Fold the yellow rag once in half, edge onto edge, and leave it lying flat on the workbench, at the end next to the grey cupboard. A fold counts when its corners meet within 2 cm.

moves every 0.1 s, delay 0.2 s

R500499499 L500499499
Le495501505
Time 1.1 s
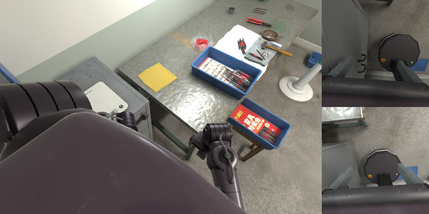C558 R542677300500600500572500431110e544623209 L471686312500600500573500431110e439612238

Le485500512
Le479499516
Le477498519
Le476497521
Le474495523
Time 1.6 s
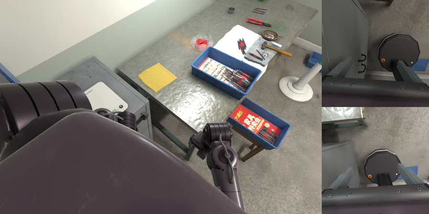C558 R542678300500600500572500431110e544623209 L471686312500600500573500431110e433612243

Le473493525
Le473490527
Le474488529
Le475486531
Le477485532
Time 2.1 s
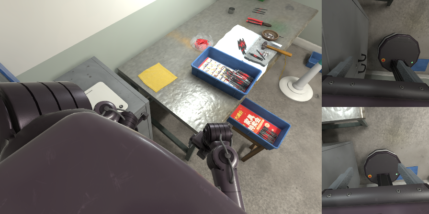C558 R542677300500600500572500431110e544623209 L471686312500600500573500431110e419608256

Le479483534
Le482482535
Le485481536
Le487480537
Le490479537
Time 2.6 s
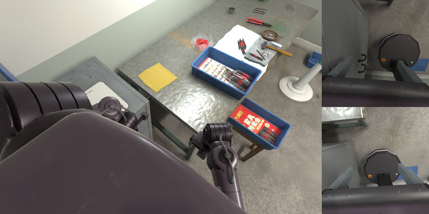C558 R542678300500600500572500431110e544623209 L471686312500600500573500431110e407599274

Le494479536
Le497479536
Le500479535
Le503479534
Le505480532
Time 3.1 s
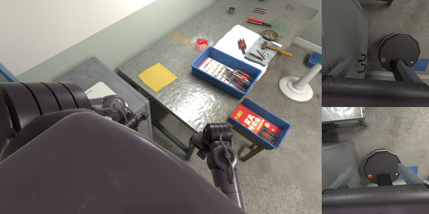C558 R542677299500600500572500431110e544623209 L471686312500600500573500431110e402588294

L502498501501500499460e507484526
L511492512502500498460e507494517
L520486523502501497460e509505509
L526482532503501497500e512509510
L529480538504501497500e515510513
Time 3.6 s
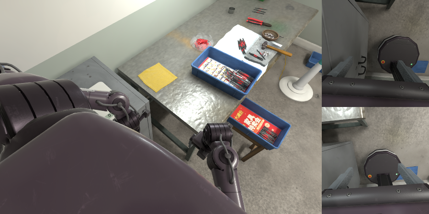C558 R542677299500600500572500431110e544623209 L474683316502600502572500431110e405579309

L529480541504501496460
L528480542504501496460
L526480543504501496460
L525480544504501496460
L523481545505501496464
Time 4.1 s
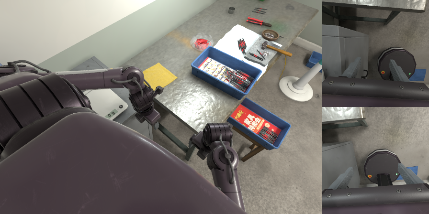C558 R542677299500600500572500431110e544623208 L489673338509599508571500430069e412584314

L521482545505501496500
L519482547504501495500
L518483548504501495500
L516484548505501496500
L513484549505501496500
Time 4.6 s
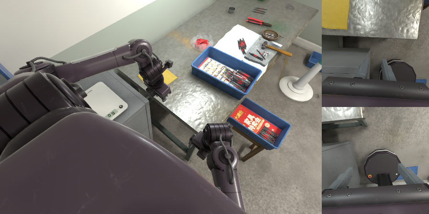C558 R542677299500600500572500431110e544623208 L501663365518597516570499428026e422589320

L511485550505501496500
L509486551504501496500
L507487551504501496500
L504488552505500496500
L502489551505500496500
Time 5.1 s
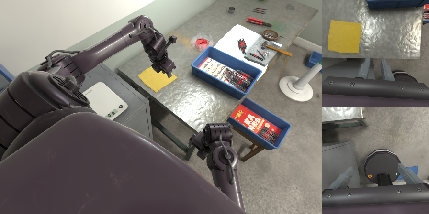C558 R542677299500600500572500431110e544623208 L508656393525594522568499427026e433589327

L500489552505501496500
L498491551505501496500
L496492548504501496500
L495494539504501497500
L496495528503500498500
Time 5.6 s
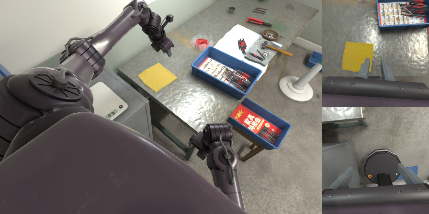C558 R542677299500600500572500431110e544623208 L508651422533590529567500426026e447585335

L497497513
hold
L499499497501500500500
L499498497
hold
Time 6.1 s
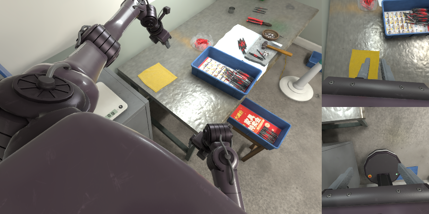C558 R541677299500600500572500431110e544623207 L507650433536588531566500425026e458577340

R500500499 L500499497
R500503499e500503503 L500502497e504503500
R500508498e500508503 L500506497e504509500
R500513498e500513502 L500512497e504513500
R500517499e500517503 L500517497e504516501
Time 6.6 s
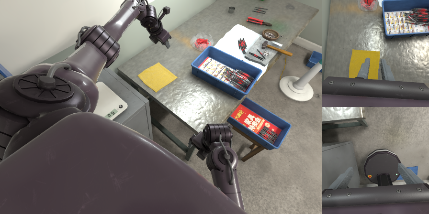C558 R541678299500600500572500431110e544623208 L507650433536588532566500425026e458577340

R500522499e500520503 L500521497e505518501
R500525499e500520503 L500524498e506519501
R500523498e500520502 L500522497e505519501
R500520498e500520502 L500518497e504519501
R500519498e500520503 L500517497e503519501
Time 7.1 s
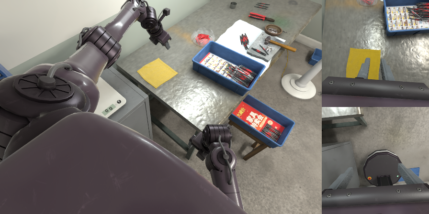C558 R542679299500600500572500431110e544622208 L507652433536588532566500425026e459577340

R500519499e500520503 L500519496e504519501
R500520499e500520503 L499519497e504518501
R500520499e500520503 L500519498e504518501
R500521499e500520502 L500519497e504519501
R500520499e500520502 L500519497e504519501
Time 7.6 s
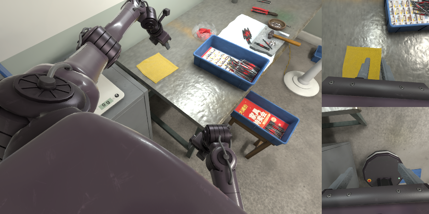C558 R542679299500600500572500431110e544622208 L507651433536588532566500425026e459577340

R500520499e500520502 L500519497e504519501
R500519499e500520502 L500518497e503519501
R500520499e500520502 L500519497e503519501
R500520499e500520502 L499519497e504519501
R500519499e500520502 L500518497e504519501
